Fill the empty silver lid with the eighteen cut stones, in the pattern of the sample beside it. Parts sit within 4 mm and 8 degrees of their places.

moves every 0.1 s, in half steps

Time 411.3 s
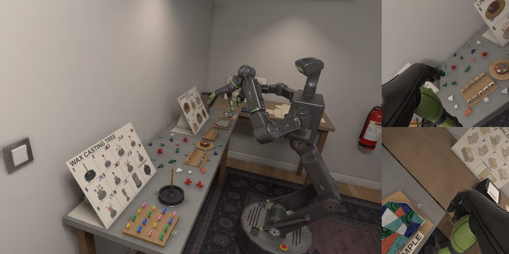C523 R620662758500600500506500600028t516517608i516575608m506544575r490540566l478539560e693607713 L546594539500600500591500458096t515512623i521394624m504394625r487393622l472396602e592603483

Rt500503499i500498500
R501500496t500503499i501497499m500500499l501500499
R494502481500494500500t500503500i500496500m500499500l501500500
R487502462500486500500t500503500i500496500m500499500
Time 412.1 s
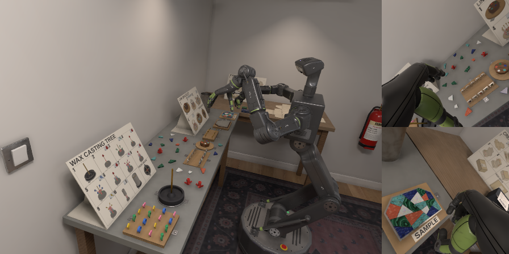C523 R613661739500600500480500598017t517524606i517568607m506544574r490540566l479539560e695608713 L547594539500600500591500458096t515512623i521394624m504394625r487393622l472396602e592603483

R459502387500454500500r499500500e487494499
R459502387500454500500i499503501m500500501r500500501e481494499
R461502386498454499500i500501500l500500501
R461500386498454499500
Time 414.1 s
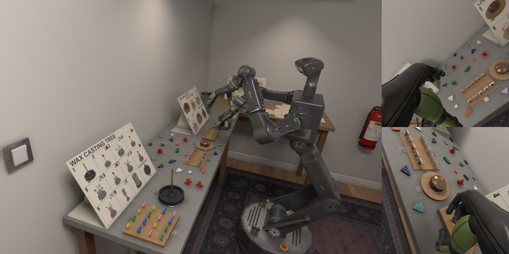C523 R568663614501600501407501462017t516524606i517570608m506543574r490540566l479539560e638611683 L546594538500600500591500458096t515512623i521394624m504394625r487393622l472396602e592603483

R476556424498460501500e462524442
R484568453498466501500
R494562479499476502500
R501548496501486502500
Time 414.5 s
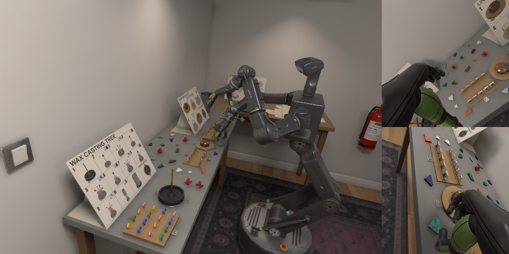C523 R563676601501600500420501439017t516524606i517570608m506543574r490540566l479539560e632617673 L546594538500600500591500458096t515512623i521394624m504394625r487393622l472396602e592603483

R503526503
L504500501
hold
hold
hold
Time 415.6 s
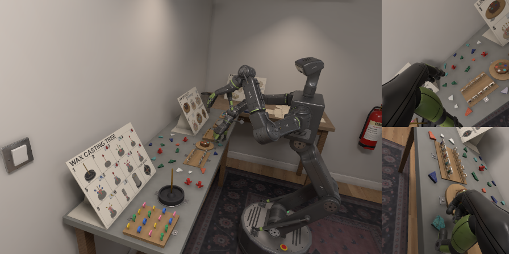C523 R564679601500600500422500438017t516524606i517570608m506543574r490540566l479539560e632619673 L546594538500600500591500458096t515512623i521394624m504394625r487393622l472396602e592603483

R502502501500498500500
R502506499
R501510498498498501500
R501512498
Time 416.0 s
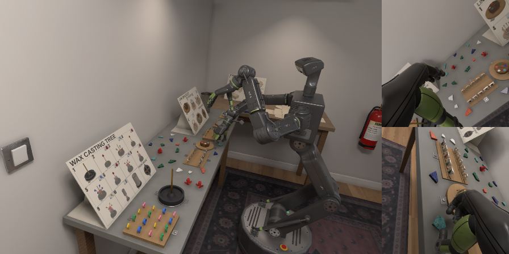C523 R563680601500600500423500437017t516524606i517570608m506543574r490540566l479539560e632620673 L546594538500600500591500458096t515512623i521394624m504394625r487393622l472396602e592603483

R503512497500498500500
R503512497500496500500
R504512499
R502512501
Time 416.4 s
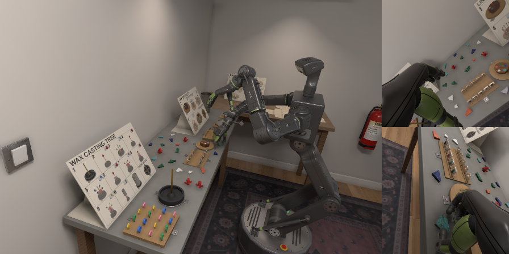C523 R564682601500600500424500435017t516524606i517570608m506543574r490540566l479539560e632622672 L546594538500600500591500458096t515512623i521394624m504394625r487393622l472396602e592603483

R502512501
R502512501
R502512499
R502512499
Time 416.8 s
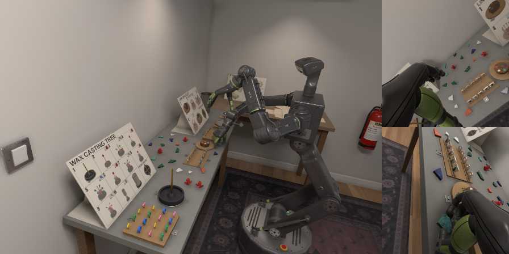C523 R563685601500600500424500435017t516524606i517570608m506543574r490540566l479539560e632623672 L546594538500600500591500458096t515512623i521394624m504394625r487393622l472396602e592603483

R504510501
R502500501
hold
hold
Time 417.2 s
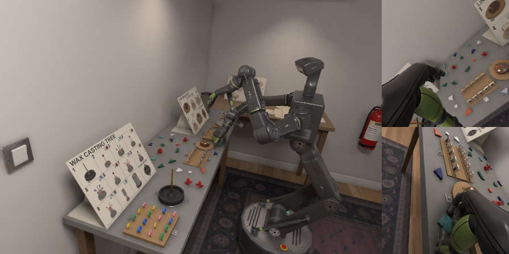C523 R563685601500600500424500435017t516524606i517570608m506543574r490540566l479539560e632623672 L546594538500600500591500458096t515512623i521394624m504394625r487393622l472396602e592603483

hold
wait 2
R504496501
R506492500501500502500t501505500i500495500
hold
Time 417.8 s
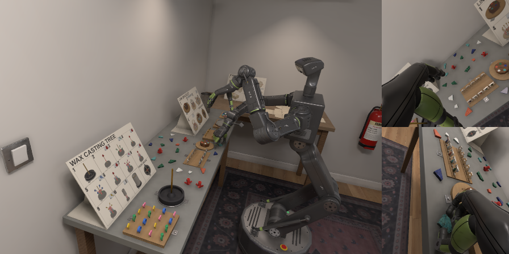C523 R564684600500600500424500435014t517526606i517567608m506543574r490540566l479539560e632623672 L546594538500600500591500458096t515512623i521394624m504394625r487393622l472396602e592603483

Ri501495500
Rt500499500
Rt500499499i500497499l500500499
Rt500502499i500496498m500500497r500500497l501500497
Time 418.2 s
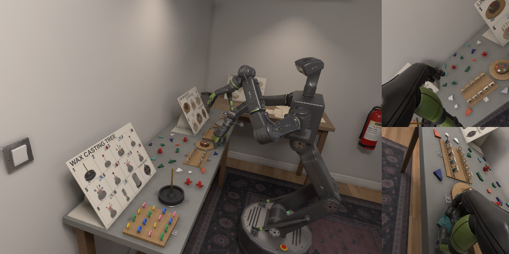C523 R564684601500600500424500435013t517526606i518565608m506543574r490540566l478539559e633623672 L546594538500600500591500458096t515512623i521394624m504394625r487393622l472396602e592603483

Ri500497498
Rt501505499i501496499m500500497r500500497l501500497
Rm500500497r500500497l500500498
R502502499m500500497l500500498
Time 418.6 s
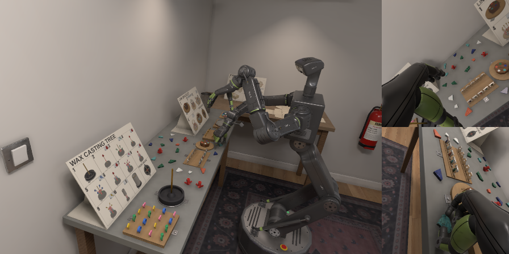C523 R564684601500600500424500435012t517527607i518565608m506543569r490540561l479539556e633623672 L546594538500600500591500458096t515512623i521394624m504394625r487393622l472396602e592603483

Rm500500497r500500497l500500498
R502500499t500505498i500495498m500500497l501501498
R502484501t501507497i501492497m500500497r500501498l501501498
R504462505m500500497r500501498l500501498
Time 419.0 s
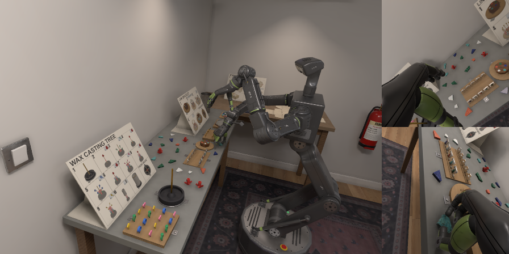C523 R564681601500600500424500435011t518527607i518565608m506543566r490541559l479540553e632622672 L546594538500600500591500458096t515512623i521394624m504394625r487393622l472396602e592603483

R505442524500502500500t501508497m500501498
R506432548500504500500m500501498r499501498l500501498
R509446581500504500500t500507497
R510466607500504500500i501493497m500501499r500501499l500501499e544472564
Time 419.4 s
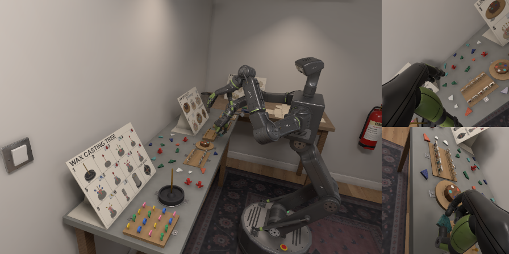C523 R565669614500600500422500437012t518527607i518565608m506544563r490541557l479541551e636616681 L546594538500600500591500458096t515512623i521394624m504394625r487393622l472396602e592603483

R512484621500504500500t500506497r500502499e549482563
R511496624500504500500i501494497e554494557
R510500622500504500500e552496550
R510502622499504498500i501494498e552500543
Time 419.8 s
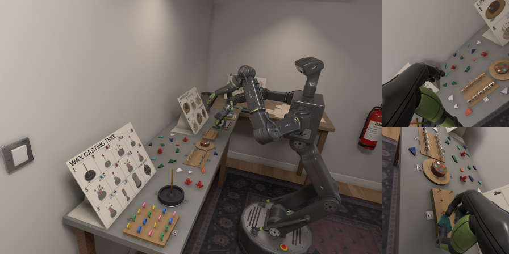C523 R566668641499600500420500440012t518527607i518565608m506545563r490543556l478542551e648614694 L546594538500600500591500458096t515512623i521394624m504394625r487393622l472396602e592603483

R513500623499504498500t500505497e548502536
R512502621500504500500e544500531
R510504622500504500500e541498526
R512506619500504500500
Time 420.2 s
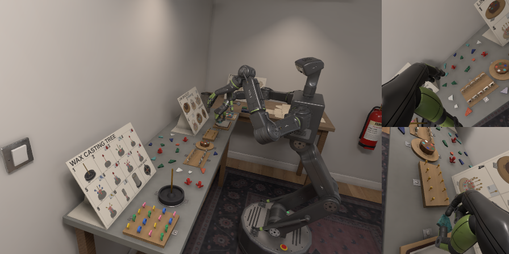C523 R568668668500600500418500442012t518528607i517565609m506545563r490543556l478542551e659615701 L546594538500600500591500458096t515512623i521394624m504394625r487393622l472396602e593603483

R511512609502504499500t500504498i501494497
R509520589502504499500m500500501
R506528559r500500501l500500501
R504530530500502500500
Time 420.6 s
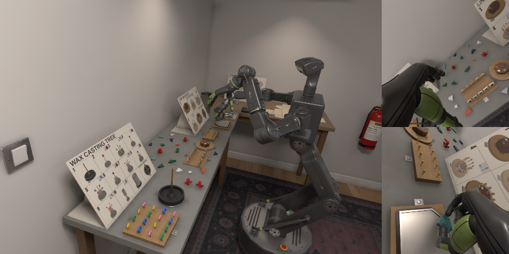C523 R570673685500600500417500444012t518528607i517565609m506545564r490543557l478542551e663617703 L546594539500600500591500458096t515512623i521394624m504394625r487393622l472396602e593603483

R503520510
hold
hold
hold
hold
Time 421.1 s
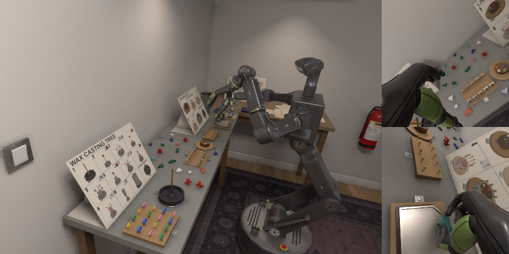C523 R570674686500600500417500445012t518528607i517565609m506545564r490543557l478542552e663619703 L546594538500600500591500458096t515512623i521394624m504394625r487393622l472396602e593603483

hold
hold
R502502499
hold
R502502499
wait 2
R502502499
R499506498501502502500
R499508496
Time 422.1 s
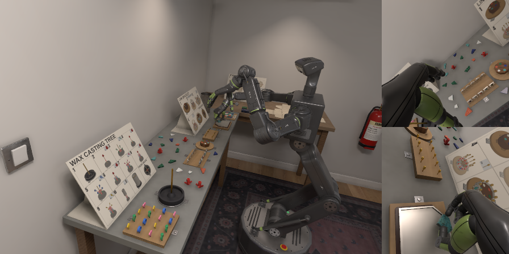C523 R569675685500600500416500445012t518528607i517565609m506545564r490543557l478542552e663619703 L546594538500600500591500458096t515512623i521394624m504394625r487393622l472396602e593603483

R499508496500504500500
R499508496
R499510498
R502512501
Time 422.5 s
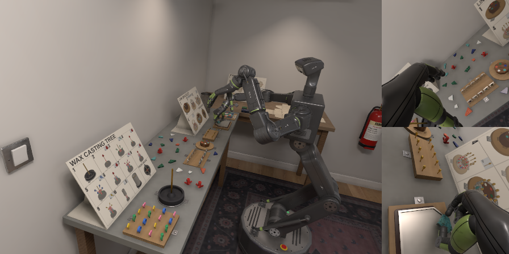C523 R569676684500600500415500447012t518528607i517565609m506545564r490543557l478542552e662620702 L546594538500600500591500458096t515512623i521394624m504394625r487393622l472396602e593603483

R502510501
R502510501
R502510499
R502508501
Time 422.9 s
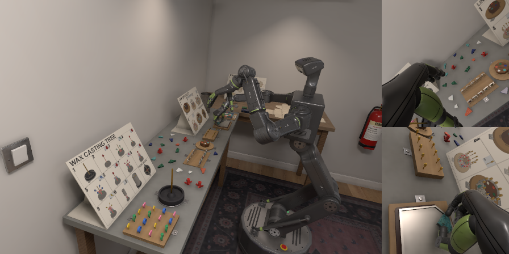C523 R569678685500600500415500447012t518528607i517565609m506545564r490543557l478542552e662621702 L546594538500600500591500458096t515512623i521394624m504394625r487393622l472396602e593603483

R502506501
R502506501
R502508499
R502500499t499505497i501493497r500500499
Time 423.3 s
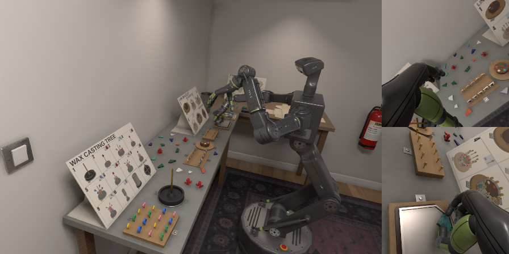C523 R569679685500600500415500447012t518528607i518565608m506545564r490543557l478542552e662621702 L546594538500600500591500458096t515512623i521394624m504394625r487393622l472396602e593603483

Rm500500499l501500499
hold
Rt500505498l500500499
hold
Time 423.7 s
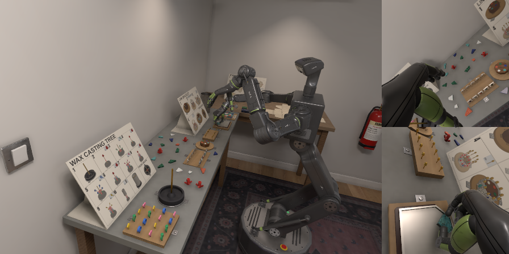C523 R569679685500600500415500447012t517528607i517565608m506545563r490543556l478542551e662621702 L546594538500600500591500458096t515512623i521394624m504394625r487393622l472396602e592603483

hold
R501500502
R499500502
R499500502
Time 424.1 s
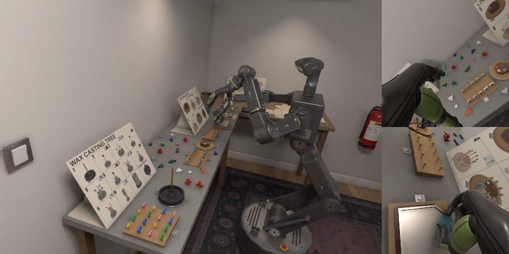C523 R568679685500600500415500447012t517528607i517565608m506545563r490543556l478542551e662621702 L546594538500600500591500458096t515512623i521394624m504394625r487393622l472396602e593603483

R498500501i501495498
Rt500502499i500498499
Rt500499500i500501500
R502502501t500496500i500503500
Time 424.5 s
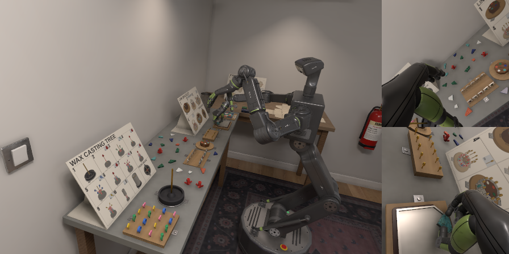C523 R568679685500600500415500447012t517527607i517565608m506545563r490543556l478542551e661621701 L546594538500600500591500458096t515512623i521394624m504394625r487393622l472396602e593603483

hold
Rt500499500i500503500m500499504r500499502l501499503
Rm500500506r500498506l500499503
Rm500500506r500499505l501498506
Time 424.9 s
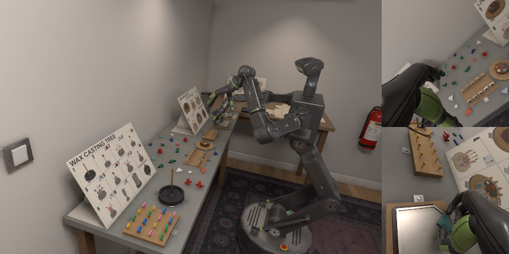C523 R568679685500600500415500447017t517525607i517569608m506544566r490542559l478541553e661621701 L546594538500600500591500458096t515512623i521394624m504394625r487393622l472396602e593603483

Rm500500506l500499503
Rm500499505r500500502l500500503
Rm500499504r500500502l500500502
R502498501t499494500i499505499r500500502
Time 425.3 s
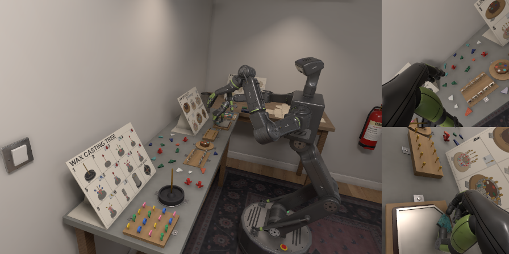C523 R568679685500600500415500447016t517525607i517569608m506544573r490541563l478540557e661621701 L546594538500600500591500458096t515512623i521394624m504394625r487393622l472396602e593603483

R502482501t498491501i498509500r500500502
R507464504500498500500t499492500i499508500l501500501
R523448514498496501500r500499501
R544442529498496501500r500499501
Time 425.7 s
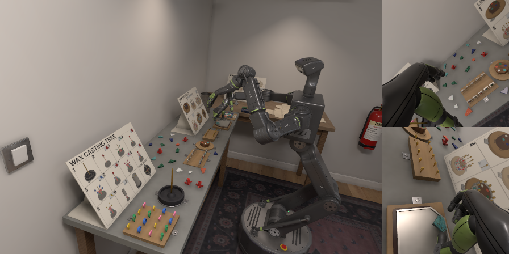C523 R570671686500600500416500445029t516516607i516578608m506543574r490541565l479540559e663618703 L546594538500600500591500458096t515512623i521394624m504394625r487393622l472396602e593603483

R572462548500494500500r500499501l500499501
R591488563500492500500
R589502564e574490526
R578504553499494498500e566486519
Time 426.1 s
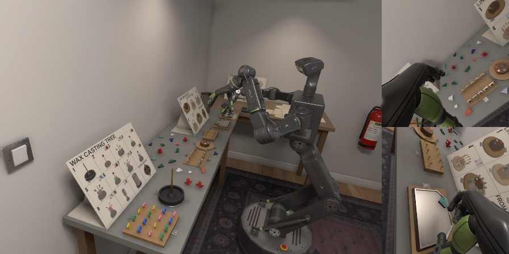C523 R587666698499600500419500442030t516516607i516578608m506543574r490540566l479539560e680616710 L547594539500600500591500458096t515512623i521394624m504394625r487393622l472396602e593603483

R557502540
R539502526
R520502511500498500500
R507502502
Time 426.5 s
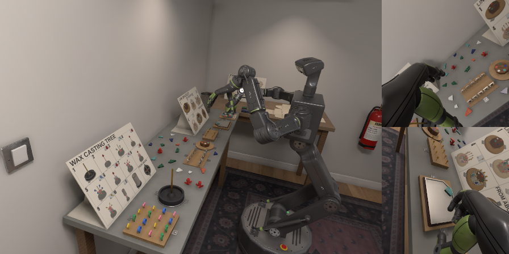C523 R596666705500600500420500440030t516516607i516578608m506543574r490540566l479539560e687615712 L547594539500600500591500458096t515512623i521394624m504394625r487393622l472396602e592603483

hold
hold
hold
B502502505
B506506514
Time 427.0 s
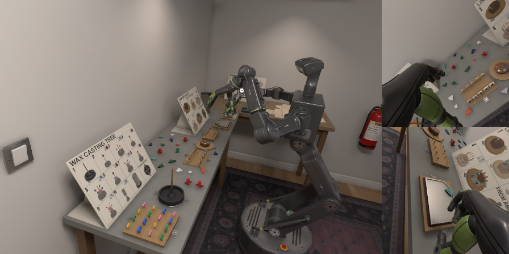C523 R595666704500600500421500439030t516516607i516578608m506543574r490540566l479539560e686615712 L547594538500600500591500458096t515512623i521394624m504394625r487393622l472396602e592603483

B511511525
B515516535
B519521543
B522525551
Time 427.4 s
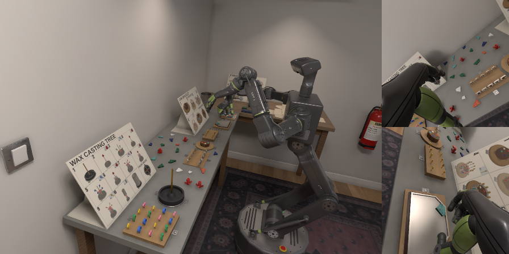C523 R574667691500600500427500432030t516516607i516578608m506543574r490540566l479539560e664615708 L543594521500600500595500467096t515512623i521394624m504394625r487393622l472396602e594603470

R499500498500500500500 B525528559
B527530566
R503500497 B528533570
B530536575
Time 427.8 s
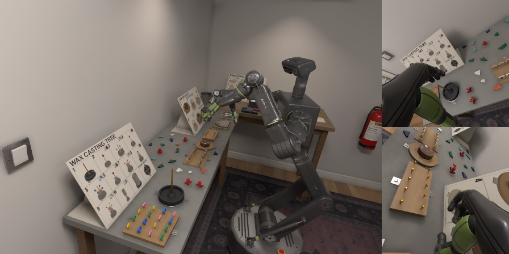C523 R539666660499600499442499419030t516516607i516578608m506543574r490540566l479539560e623615693 L543593487499600500599501487096t515512623i521394624m504394625r487393622l472396602e602603447

B532537577
B533538579
B532538578
R511496501 B531537576
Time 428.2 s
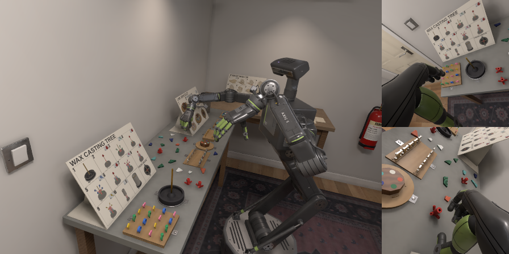C523 R503667612500600500463500407030t516516607i516578608m506543574r490540566l479539560e579615666 L547594445500600500599500511096t515512623i521394624m504394625r487393622l472396602e617603421

B530535575
B529533572
B527531566
B525528559
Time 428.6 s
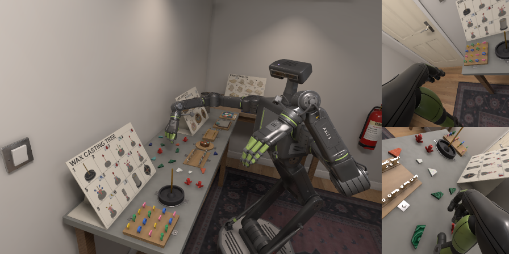C523 R484666562500600500484500401030t516516607i516578608m506543574r490540566l479539560e545615632 L564594409500600500595500532096t515512623i521394624m504394625r487393622l472396602e636603401

B522524552
B518520543
B515516535
B511511525
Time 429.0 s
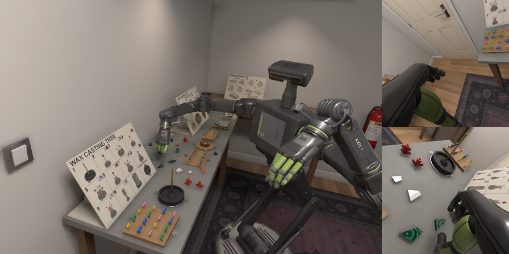C523 R477667530500600500498500400030t516516607i516578608m506543574r490540566l479539560e528615607 L577594389500600500589500545096t515512623i521394624m504394625r487393622l472396602e649603391

B506507515
hold
hold
hold
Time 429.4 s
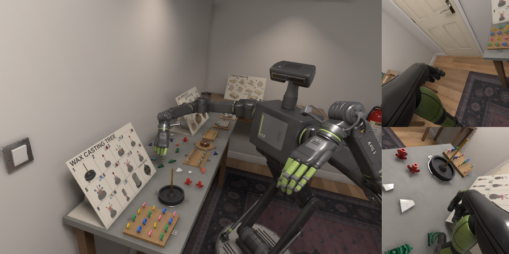C523 R477666524500600500501500400030t516516607i516578608m506543574r490540566l479539560e525615602 L581594385500600500588500547096t515512623i521394624m504394625r487393622l472396602e653603389

hold
hold
hold
hold
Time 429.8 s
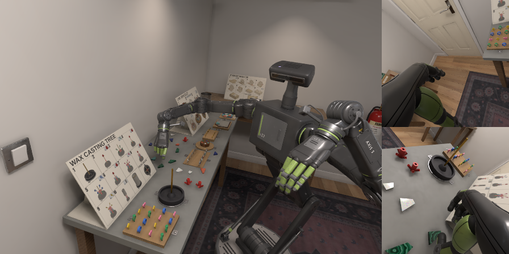C523 R476666524500600500501500400030t516516607i516578608m506543574r490540566l479539560e525615601 L580594385500600500588500547096t515512623i521394624m504394625r487393622l472396602e652603389

hold
hold
hold
R501502518
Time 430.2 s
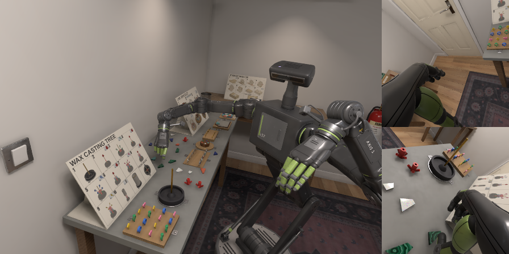C523 R476666524500600500501500400030t516516607i516578608m506543574r490540566l479539560e525615601 L581594385500600500588500547096t515512623i521394624m504394625r487393622l472396602e652603389

R503502539500498500500
R506502563500496500500
R505502582500496500500
R506500600500494500500
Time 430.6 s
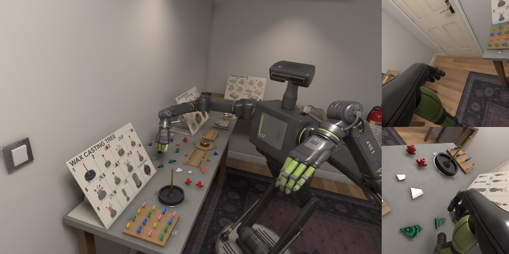C523 R477666536500600500503500400030t516516607i516578608m506543574r490540566l479539560e530614609 L581594385500600500588500547096t515512623i521394624m504394625r487393622l472396602e652603389

R505502613500494500500
R505502617500494500500
R507502617500494500500
R506502615500494500500
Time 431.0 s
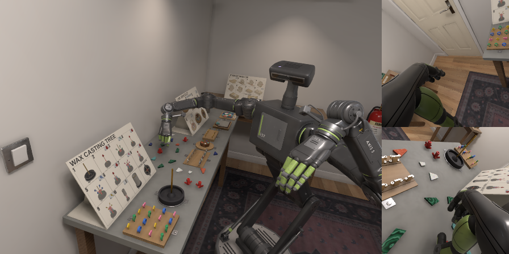C523 R478666562499600499508499400030t516516607i516578608m506543574r490540566l479539560e538612620 L581594386500600500588500547096t515512623i521394624m504394625r487393622l472396602e652603389

R506502615502494499500
R507502617502494499500
R506506615502494499500
R505516613500492500500
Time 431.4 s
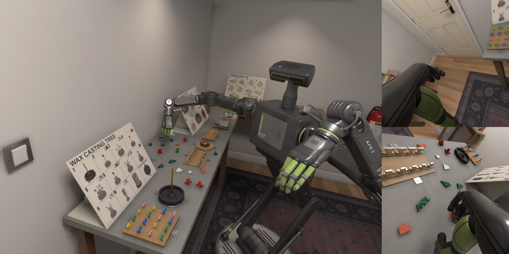C523 R479667587499600500512500401030t516516607i516578608m506543574r490540566l479539560e544610626 L581594386500600500588500547096t515512623i521394624m504394625r487393622l472396602e652603389

R506528607500494500500
R505546582502494499500
R505560553e488510489
R503556526502496499500
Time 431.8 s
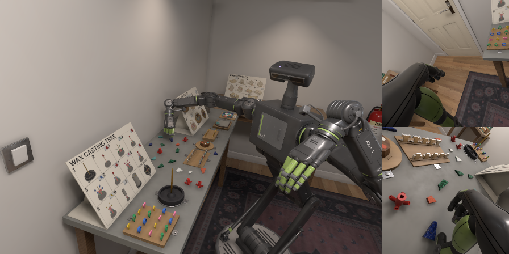C523 R480676606500600499517499401030t516516607i516578608m506543574r490540566l479539560e543612625 L580594386500600500588500547096t515512623i521394624m504394625r487393622l472396602e652603389

R500540508
R502522499
R502506499
hold
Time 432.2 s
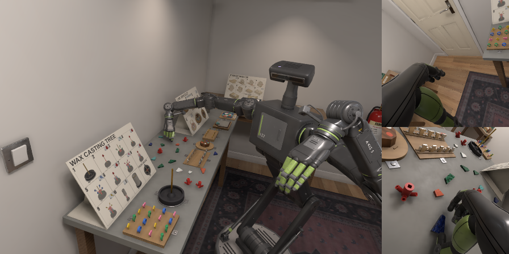C523 R479681607500600500518500402030t516516607i516578608m506543574r490540566l479539560e541614623 L580594386500600500588500547096t515512623i521394624m504394625r487393622l472396602e652603389

hold
hold
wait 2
R501500498
hold
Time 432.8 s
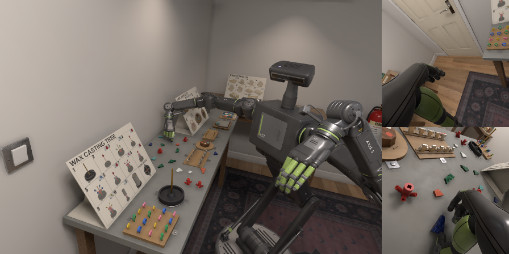C523 R479681607500600500518500402030t516516607i516578608m506543574r490540566l479539560e541614623 L580594386500600500588500547096t515512623i521394624m504394625r487393622l472396602e652603389

hold
R502502499
hold
R502504501
R501508502500504500500
R501510502500506500500
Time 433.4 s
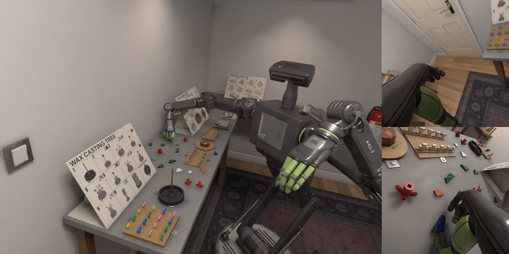C523 R479682607500600500516500401030t516516607i516578608m506543574r490540566l479539560e541614623 L580594386500600500588500547096t515512623i521394624m504394625r487393622l472396602e652603389

R501510504
R501512502
R502512499
R502512499
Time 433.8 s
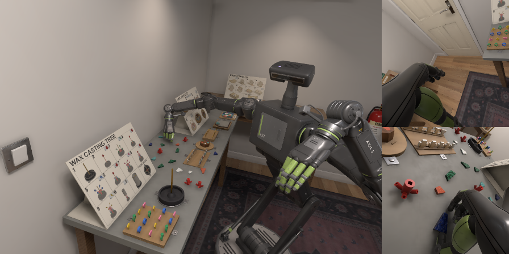C523 R479684607500600500515500401030t516516607i516578608m506543574r490540566l479539560e541615622 L580594386500600500588500547096t515512623i521394624m504394625r487393622l472396602e652603389

R502512501
R502510499
R502500499
hold
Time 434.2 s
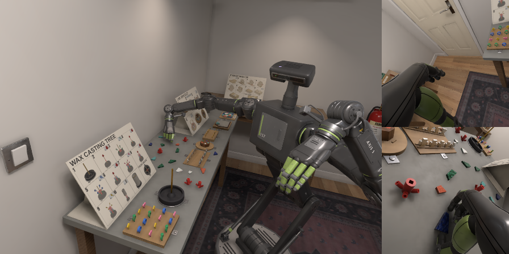C523 R479685607500600500515500401030t516516607i516578608m506543574r490540566l479539560e541615622 L581594385500600500588500547096t515512623i521394624m504394625r487393622l472396602e652603389

hold
hold
hold
hold
R502496501501502502500
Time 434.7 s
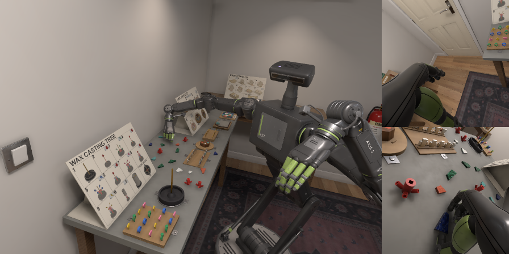C523 R479685607500600500515500401030t516516607i516578608m506543574r490540566l479539560e541615622 L580594386500600500588500547096t515512623i521394624m504394625r487393622l472396602e652603389

R503494503t500504500i500496500
R503494503500502500500t501505500
Ri501495500
Rt501504500i501495500
